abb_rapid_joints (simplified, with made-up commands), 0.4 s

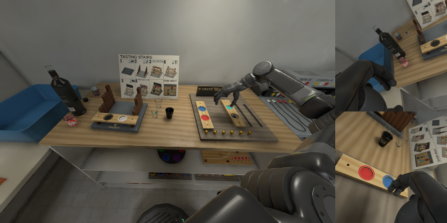R joints 111 93 -103 76 121 -78 -65, 372 -573 109, 0 0 -100, 69 72 0, 66, tips 15 6 125, 24 87 125, 6 87 125, -10 40 66, -22 39 59. L joints 92 71 -44 118 89 -94 31, 402 299 308, 8 -3 -100, -96 26 -9, 36, tips 16 -21 124, 23 -72 125, 6 -72 126, -10 -40 66, -22 -39 60. Torso joints 283. Base. Head -29 40. Camera 88 -42 500, 64 -37 -68, -48 -88 2
T_ROB_R: MoveAbsJ [111.2,92.9,-103.0,75.9,121.2,-78.4,-65.3], v10, fine, tool0;
T_ROB_R: g_MoveTo 66.1;
T_ROB_R: Set_thumb [15.3,6.1,124.5];
T_ROB_R: Set_index [23.6,87.1,125.4];
T_ROB_R: Set_middle [6.1,87.1,125.4];
T_ROB_R: Set_ring [-10.1,39.9,66.2];
T_ROB_R: Set_little [-21.7,39.1,59.3];
T_ROB_L: MoveAbsJ [92.4,70.5,-44.4,117.7,88.9,-94.2,31.1], v10, fine, tool0;
T_ROB_L: g_MoveTo 36.0;
T_ROB_L: Set_thumb [15.7,-21.4,123.9];
T_ROB_L: Set_index [23.3,-72.3,125.2];
T_ROB_L: Set_middle [6.1,-72.5,125.7];
T_ROB_L: Set_ring [-9.8,-40.1,65.8];
T_ROB_L: Set_little [-21.7,-38.7,59.6];
Set_torso [283.3];
Set_base [0.0,0.0,0.0];
Set_head [-28.5,40.1];

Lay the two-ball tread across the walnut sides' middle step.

T_ROB_R: MoveAbsJ [106.2,83.9,-105.9,46.9,129.7,-93.7,-96.5], v300, fine, tool0;
T_ROB_R: g_MoveTo 66.2;
T_ROB_R: Set_thumb [15.4,5.8,124.5];
T_ROB_R: Set_index [23.6,86.9,125.4];
T_ROB_R: Set_middle [6.1,86.6,125.3];
T_ROB_R: Set_little [-21.5,39.1,59.8];
T_ROB_L: MoveAbsJ [91.8,70.5,-44.1,117.8,88.8,-94.2,31.0], v10, fine, tool0;
T_ROB_L: g_MoveTo 36.4;
T_ROB_L: Set_thumb [15.5,-21.3,123.9];
T_ROB_L: Set_middle [6.1,-72.1,125.6];
T_ROB_L: Set_ring [-9.9,-40.1,65.2];
T_ROB_L: Set_little [-21.5,-38.7,59.6];
Set_torso [284.7];
Set_base [0.0,0.2,0.0];
